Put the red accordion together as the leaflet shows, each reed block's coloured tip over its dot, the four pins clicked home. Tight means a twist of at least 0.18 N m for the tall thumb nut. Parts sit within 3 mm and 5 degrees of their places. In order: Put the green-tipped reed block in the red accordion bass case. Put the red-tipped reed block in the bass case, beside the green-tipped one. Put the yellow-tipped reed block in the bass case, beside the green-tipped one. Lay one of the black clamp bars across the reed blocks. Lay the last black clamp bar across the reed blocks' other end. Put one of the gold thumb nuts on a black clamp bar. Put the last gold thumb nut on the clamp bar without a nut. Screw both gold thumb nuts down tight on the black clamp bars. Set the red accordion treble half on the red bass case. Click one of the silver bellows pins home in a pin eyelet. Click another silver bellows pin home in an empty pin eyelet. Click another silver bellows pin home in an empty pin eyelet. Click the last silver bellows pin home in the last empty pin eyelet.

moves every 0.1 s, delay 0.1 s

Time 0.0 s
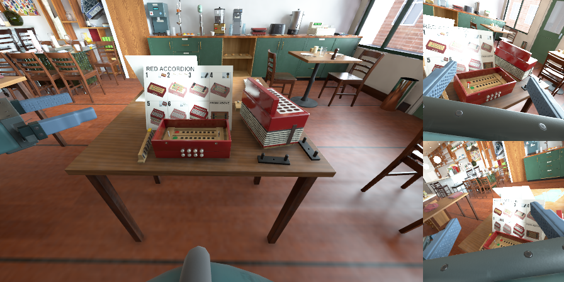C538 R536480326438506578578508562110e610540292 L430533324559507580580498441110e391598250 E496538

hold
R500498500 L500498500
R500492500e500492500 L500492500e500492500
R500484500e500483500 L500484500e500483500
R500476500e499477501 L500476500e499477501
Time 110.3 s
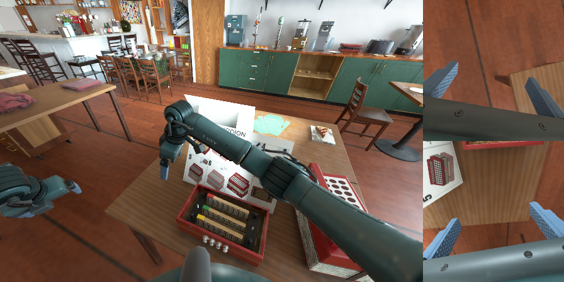C538 R460602347474596506477500403108e537571308 L375613318467587536575501567107e362541234 E496538

hold
hold
hold
hold
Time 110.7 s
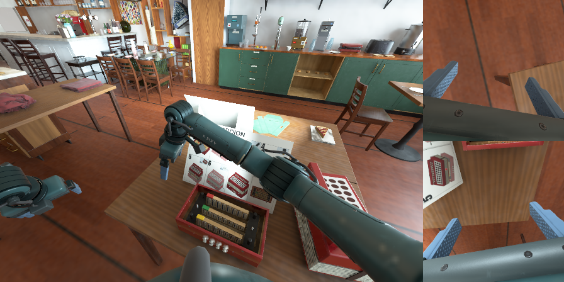C538 R460602347474596506478500403108e537571308 L375613318467587536575501567107e362541234 E496538

R500504500e500504500 L500504500e500504500
R500511500e500511500 L500511500e500511500
R500519500e500519500 L500519500e500518500
R500525500e500523500 L500524500e500522501
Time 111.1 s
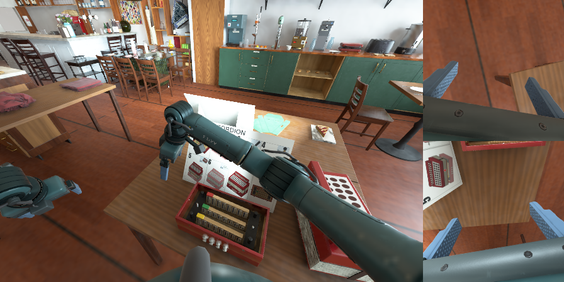C538 R460602347474596506478500403108e537571308 L375613318467587536575501567107e361541234 E496538

R500527500e500525499 L500527500e500524501
R500525500e500523499 L500525500e500523501
R500521500e500521500 L500522500e500521501
R500520500e500520500 L500520500e500520500
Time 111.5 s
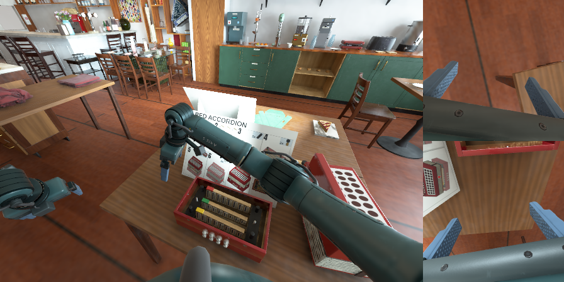C538 R460604347474596506477500403108e537571307 L375615318467587536575501567107e362541235 E496538

R500519500e500520500 L500519501e500520500
R500520500e500520500 L500520500e500520500
R500520500e500520500 L500520500e500520500
R500517500e500519501 L500516500e500520498
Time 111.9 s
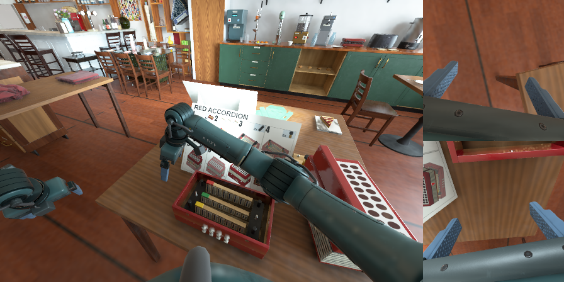C538 R460604347474596506478500403108e537571307 L375615318467587536575501567107e361541235 E496538

R500510500e500513501 L500509500e500516497
R500502500
hold
hold
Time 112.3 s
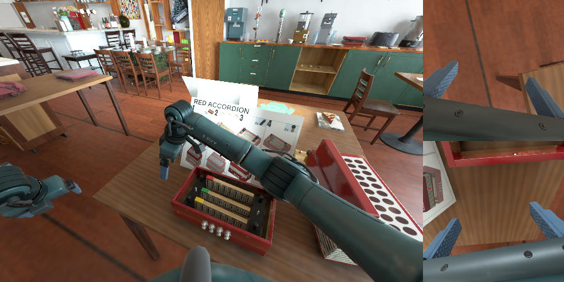C538 R460602347474596506478500403108e537571308 L375613318467587536575501567107e361541234 E496538

hold
R501499500
R506488501
R513475502
R520463503
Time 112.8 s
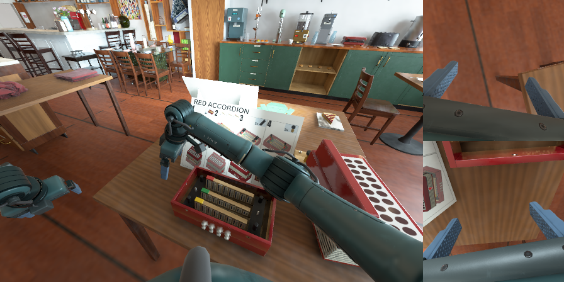C538 R462598348474596506477500403108e539569309 L375613318467587536575501567107e362541234 E496538

R524455504500500500472
R526450505
R526450504
R527451504500499500500
